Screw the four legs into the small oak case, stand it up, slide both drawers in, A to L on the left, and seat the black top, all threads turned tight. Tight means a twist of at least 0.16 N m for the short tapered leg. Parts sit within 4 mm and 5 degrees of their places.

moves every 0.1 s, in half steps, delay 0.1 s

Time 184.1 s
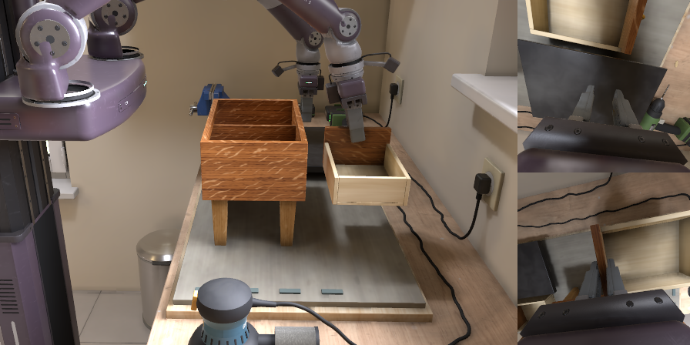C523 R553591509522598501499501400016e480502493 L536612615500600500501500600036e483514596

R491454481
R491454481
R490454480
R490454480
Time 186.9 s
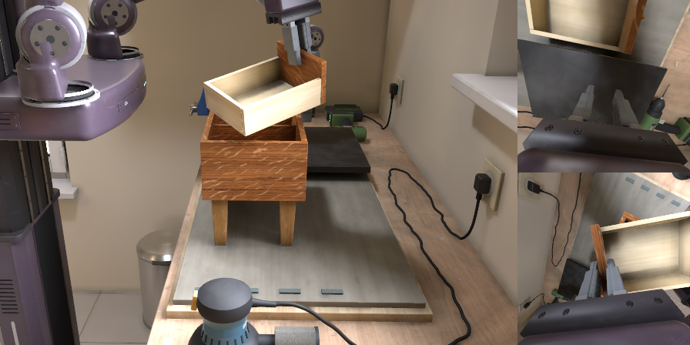C523 R521552506517598504416517449016e449468486 L536612615500600500501500600036e483514596

R453492517512560508500
R453492517512562508500
R455494517512564508500
R455494515512564508500
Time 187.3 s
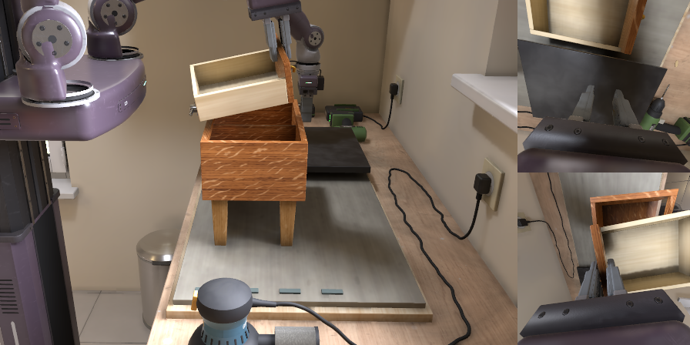C523 R511551511516599506401516494016e442465486 L536612615500600500501500600036e483514596

R455492517512564510500
R453492517513566511500
R453492517513566511500
R455492517512566510500
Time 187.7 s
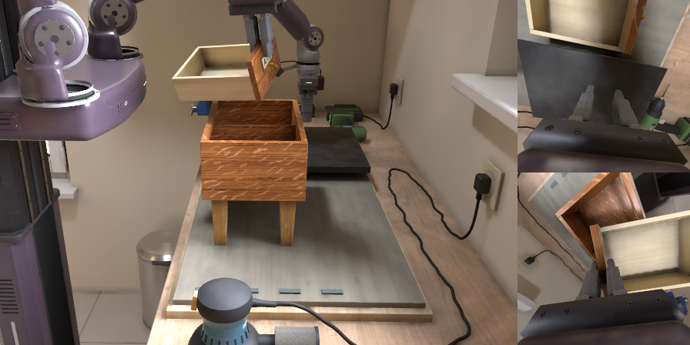C523 R501550515513599508413507548016e435463485 L536612615500600500501500600036e483514596

R455492517512566510500
R455494517512566510500
R455492517513566512500
R455492517513566512500
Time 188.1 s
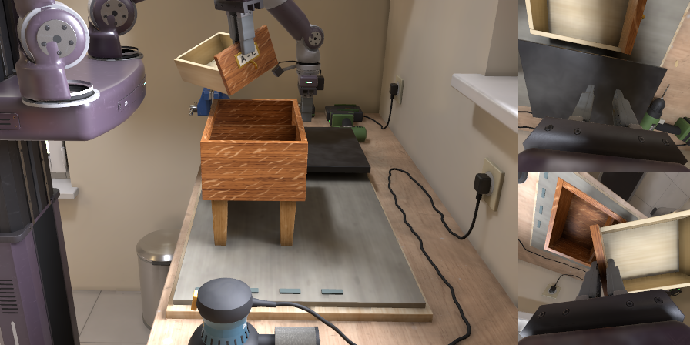C523 R493549519511599509442499581016e431462484 L536612615500600500501500600036e483514596

R455492517511566512500
R455492517511566512500
R453492517511564512500
R453492517511564512500
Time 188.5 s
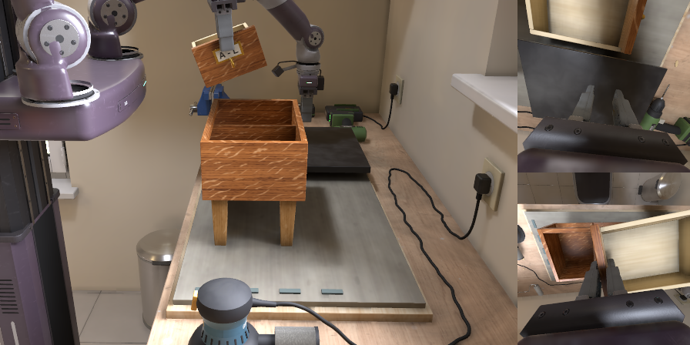C523 R484548523508599512488489599016e426461483 L536612615500600500501500600036e483514596

R455492517510564514500
R455492517508562513500
R455492517508562513500
R455492517509560511500
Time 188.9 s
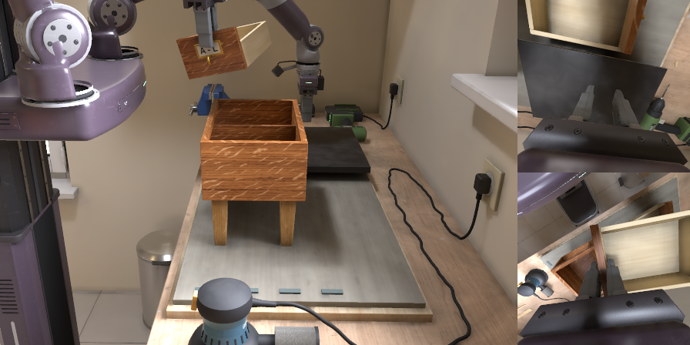C523 R474547527505599514536485592016e421460481 L536612615500600500501500600036e483514596

R457492518509560511500
R455492517508558513500
R455492517507556513500
R455494515507554511500
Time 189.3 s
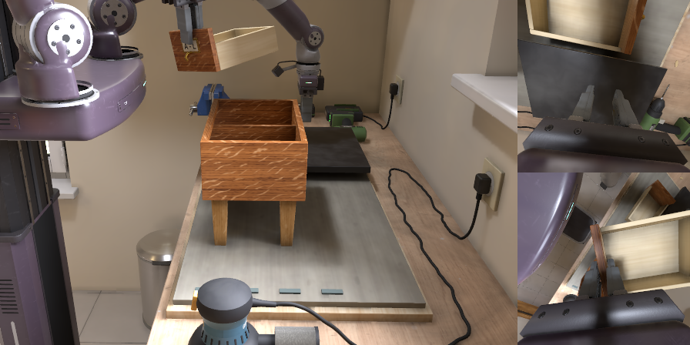C523 R465546531502599516574487566016e417459479 L536612615500600500501500600036e484514596

R460502508507554511500
R464510501507552513500
R480516490505548512500
R497520484503546509500
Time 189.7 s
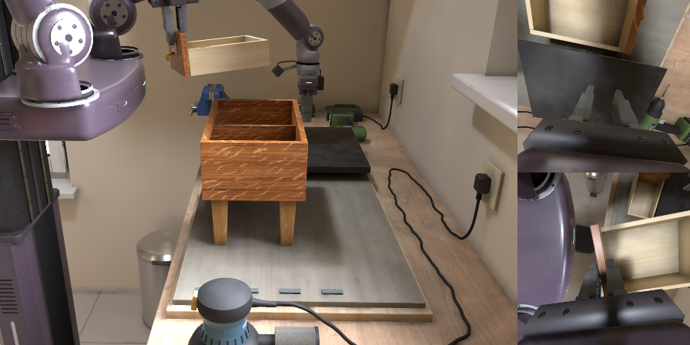C523 R457547533500598519595493532016e414458477 L536612615500600500501500600036e484514596

R504516482503544509500
R504510487504540508500
R502504492501524503500
R499498497500508500500
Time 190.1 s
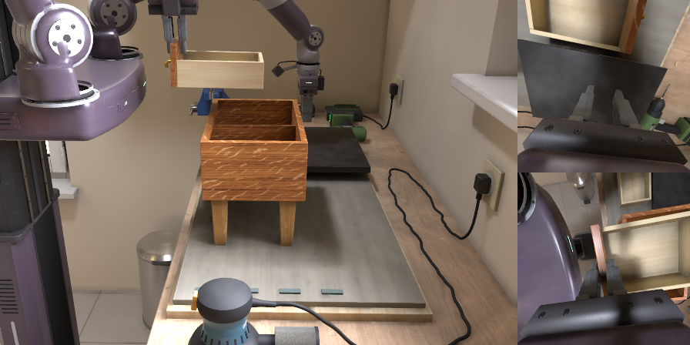C523 R458551530499598521600501500016e415458477 L536612615500600500501500600036e484514596

Re505480504
R497496497
R497496497501500496500 B499500500
B491502500
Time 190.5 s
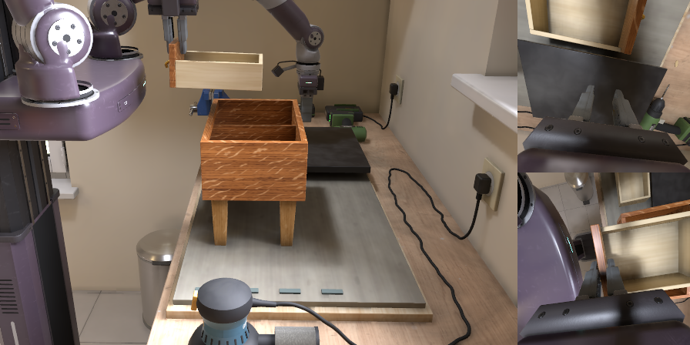C523 R458551530499598521600501500016e415458477 L536612615500600500501500600036e484514596

R497498497 B478505500
B463508500
B451510500
B445512500
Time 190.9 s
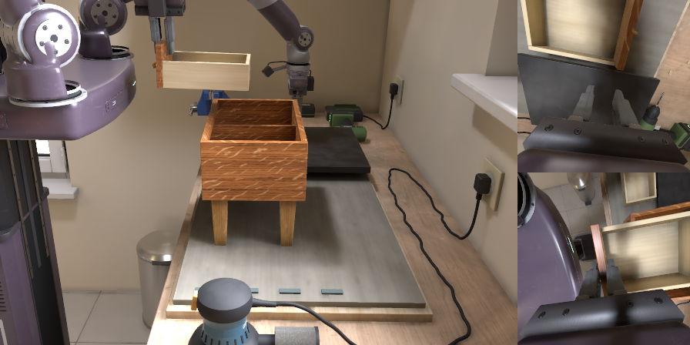C523 R448551532499598521600501500016e405458478 L525613617499600500501500600036e475514598

B446512500
B453510500
B464507500
B479504500
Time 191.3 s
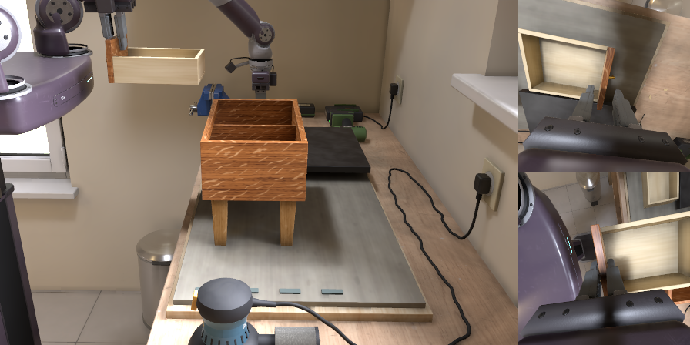C523 R423551537501598521600499500016e383458483 L501611623500600500501500600036e452514603

hold
hold
hold
hold
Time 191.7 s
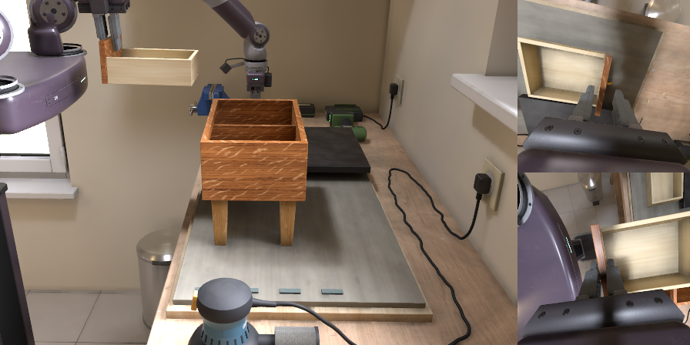C523 R422551537500598521600500500016e378458484 L500612623500600500501500600036e447515604

hold
hold
hold
hold
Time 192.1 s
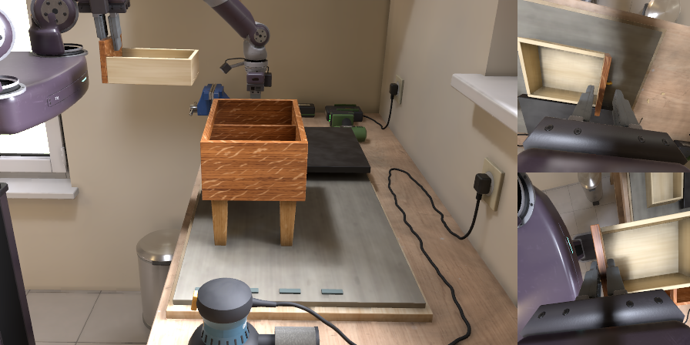C523 R421551538500598521600500500016e378458484 L499612623500600500501500600036e447514604

hold
R501522498
R498550499
R496572499
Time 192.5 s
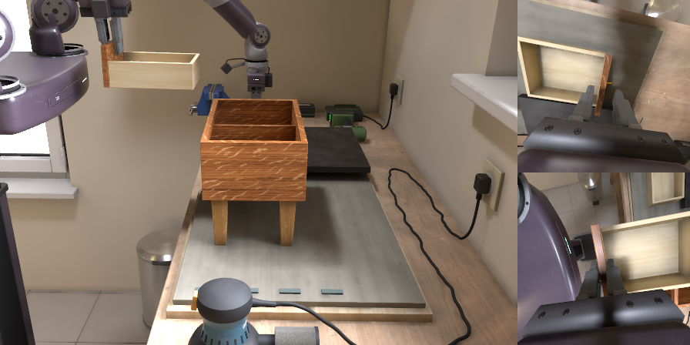C523 R422555538500598521600500500016e379459485 L500612623500600500501500600036e447514604

R499584497
R501590496
R503590497
R503590497
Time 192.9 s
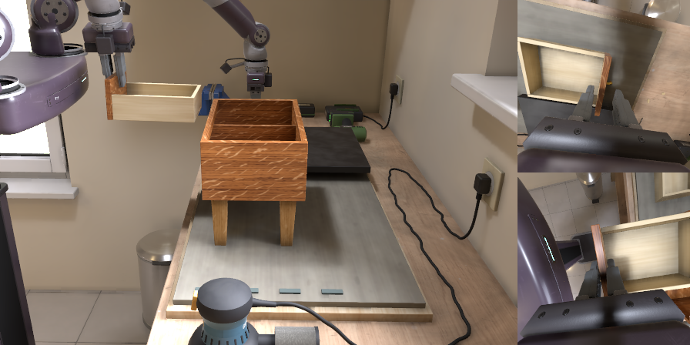C523 R423574538500598521600500500016e388462493 L499612623500600500501500600036e447514604

R501588496501502498500
R499572496
R499552496
R499528496
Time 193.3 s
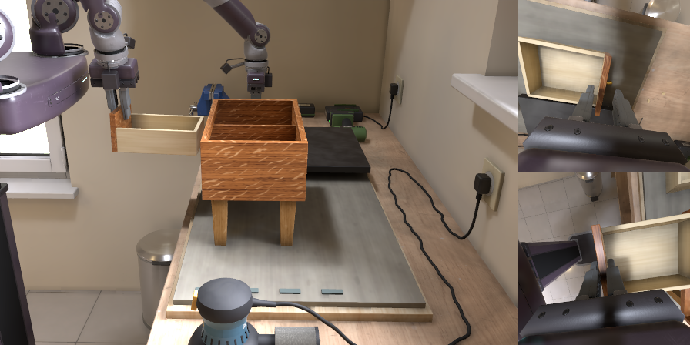C523 R423591537500598521600500499016e398472502 L499612623500600500501500600036e447514604

Re524498516
hold
hold
R516492497507498498500 L501510496
R531490495510496495500e505506483 L506526494
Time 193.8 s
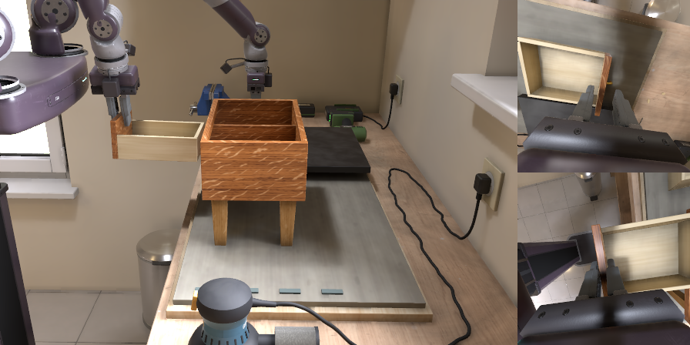C523 R423594537500598521600500499016e400475503 L499612623500600500501500600036e447514604

R533492494508498494500e515502492 L506534494
R531496495e523500505 L501536496
R530496499 L496534499
R534496498 L496528499
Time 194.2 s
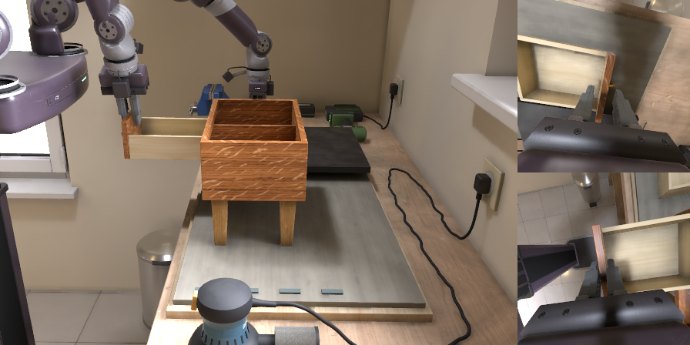C523 R430593536501597526600499501016e402475502 L501619622499600500501500600036e449520604

R549498497 L496516499
R570498497 L499502497501500498464
R583498495
R587498496 L499498497
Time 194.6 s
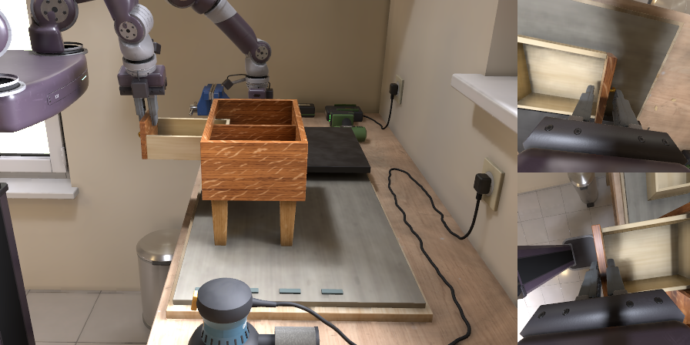C523 R441593537501597526600499501016e410477503 L500623623500600500501500600031e449523604

R583498497
R576498497
R564496497
R549496497
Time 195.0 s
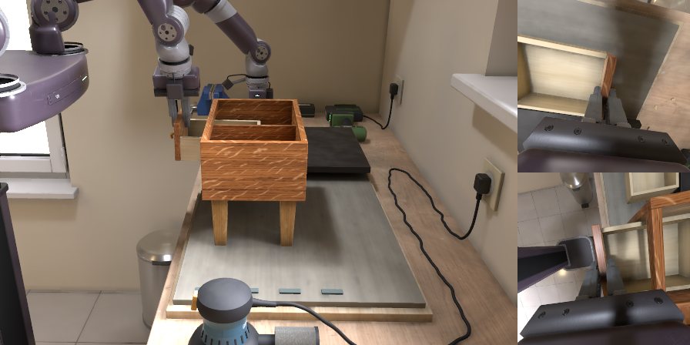C523 R459594536500597526600499501016e421481503 L501623623500600500501500600013e449523604

R526496498499500497500
R507496498
hold
hold
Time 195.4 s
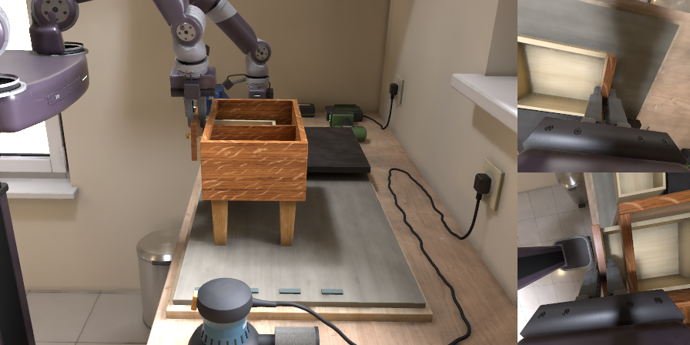C523 R466594536501597526600499501016e425483504 L501623623500600500501500600013e449523604

R497500497500500500510
R499500497500500500506
hold
R496498499
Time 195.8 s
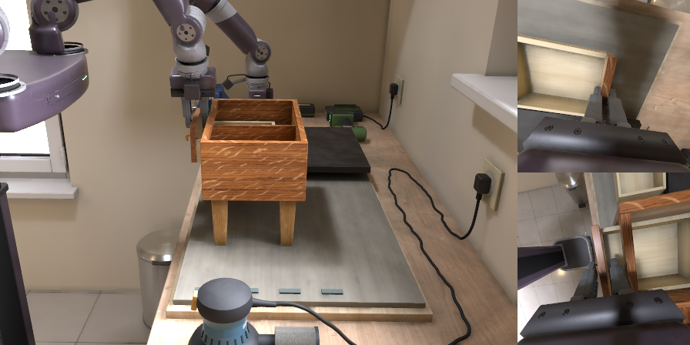C523 R466594536501597526600499501022e425483504 L501623623500600500501500600013e449523604

R496490499
R497478497
R497470497501500498500
R494470498500500494500
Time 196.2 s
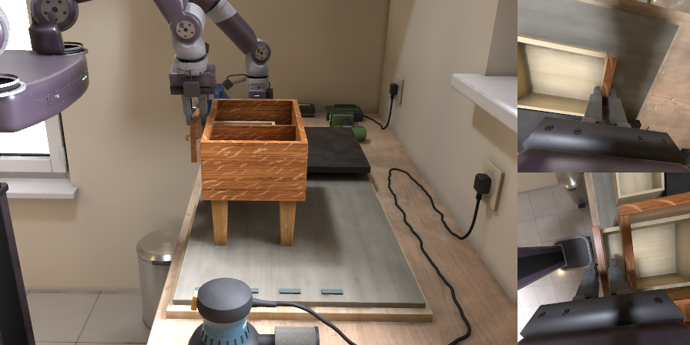C523 R466591536501597526600499501022e423481503 L501623623500600501501499600013e449523604

R483476501500500485500
R464488501502500475500
R456500501501500471500
R462510501501500471500
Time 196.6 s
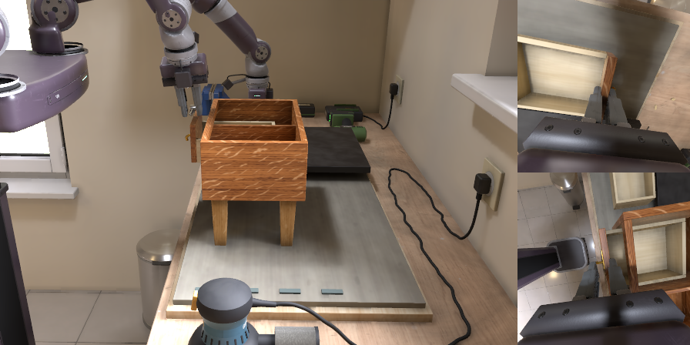C523 R463587536511596526599488501022e416477502 L501623623500600501501499600013e449523604

R475520498501500477500
R489530496500500487500
R509524497500500494500
R534510498
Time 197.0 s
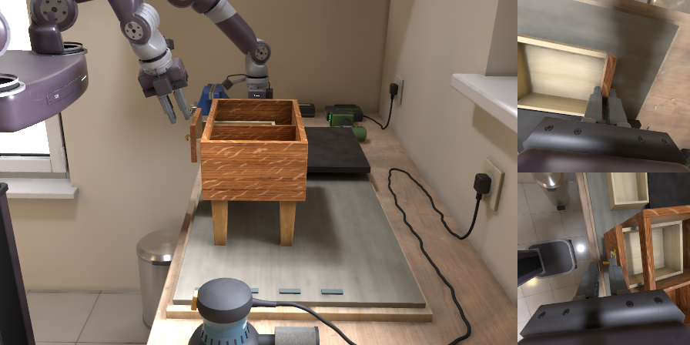C523 R457591536527593526596472501022e408480501 L500623623500600501501499600013e450523604

R545500497
R549498497
R540498498
R528498498
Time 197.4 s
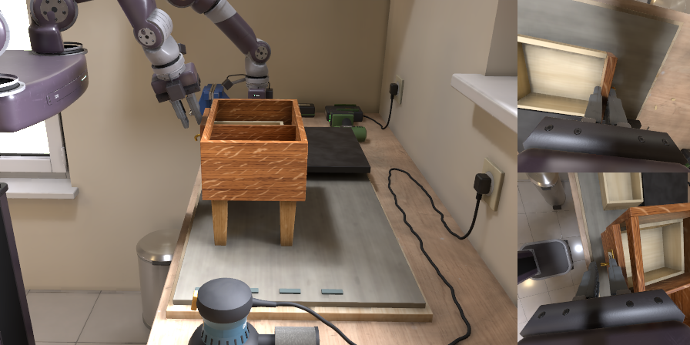C523 R466593536528593526596471501022e414482502 L500623623500600500501500600013e449523604

R513498498
hold
hold
R490496497 L499492497
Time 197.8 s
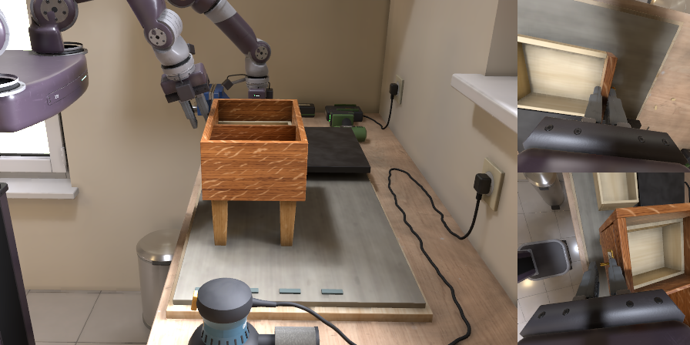C523 R469593536528593526596471501022e416483503 L500623623500600500501500600013e449523604

R478494497 L499484497
R461476498 L499468497
R456460494498498499540 L494454498
R476458476492484498540 L478442495498498499500
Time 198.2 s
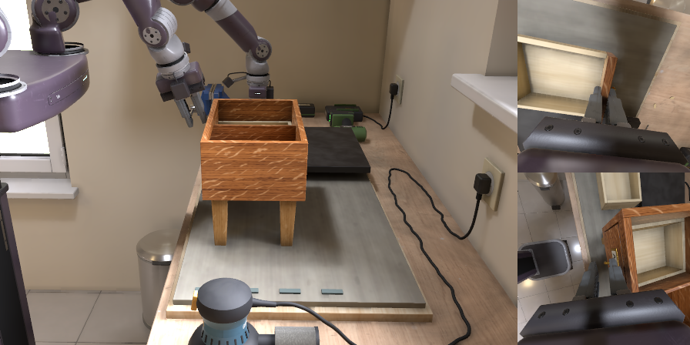C523 R466591536528592526596471501022e413480502 L501621623500600500501500600013e449521604

R506466454487468496534 L462440494498494499500
R527466429485458495500 L452432493499486502500
R533464410483454495500e495492456 L444424493499480502500
R529464400481452494500 L437418493497478501500
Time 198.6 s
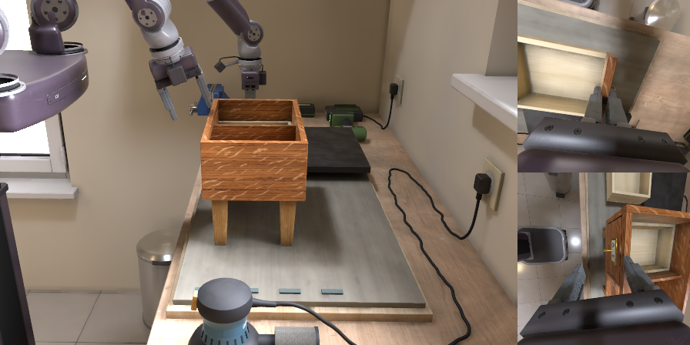C523 R466583528526594524592469522070e410474497 L494609622500600501496499600013e444507603

R524464397481450494500 L433416493497478501500
R519466395480448496500 L435414494497476501500
R515472394480444496500 L437418495499474502500
R509480392480442496500 L437420495499472502500
